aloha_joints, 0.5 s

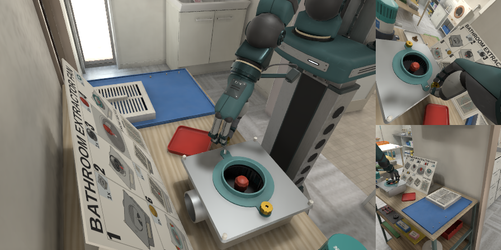R joints -23 31 115 -3 0, 556 231 127, 0 0 -100, 92 40 0, 13, tips 15 33 124, 21 63 125, 4 61 125. Torso joints 713. Base. Camera 837 544 496, -38 -67 -64, -89 45 5
[-0.407, 0.536, 2.015, -0.054, -0.007, 0.14, 0.015, 0.033, 0.124, 0.021, 0.063, 0.125, 0.004, 0.061, 0.125, 0.713, 0.000, 0.000, 0.000]

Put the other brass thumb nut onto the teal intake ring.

[-0.420, 0.544, 2.017, -0.069, 0.002, 0.00, 0.016, 0.046, 0.120, 0.021, 0.054, 0.122, 0.005, 0.057, 0.124, 0.713, 0.000, 0.000, 0.000]
